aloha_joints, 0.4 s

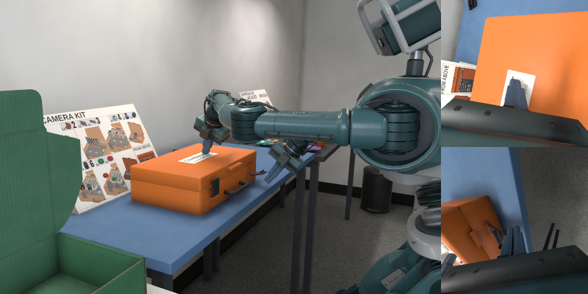R joints 59 45 -76 129 -145 83 168, 436 -115 34, 56 13 -82, -82 0 -57, 1. L joints 88 8 -83 61 76 -65 -40, 638 -38 127, 40 -32 -86, -90 1 -43, 0. Torso joints 336. Base. Camera 4 1080 417, 45 -87 -21, -89 -46 1
[1.529, 0.144, -1.445, 1.073, 1.334, -1.138, -0.700, 0.00, 1.031, 0.778, -1.326, 2.255, -2.522, 1.456, 2.932, 0.01, 0.336, 0.000, 0.000, 0.000]

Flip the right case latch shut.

[1.512, 0.132, -1.453, 1.045, 1.337, -1.133, -0.715, 0.04, 1.046, 0.771, -1.311, 2.226, -2.497, 1.448, 2.908, 0.05, 0.335, 0.000, 0.000, 0.000]
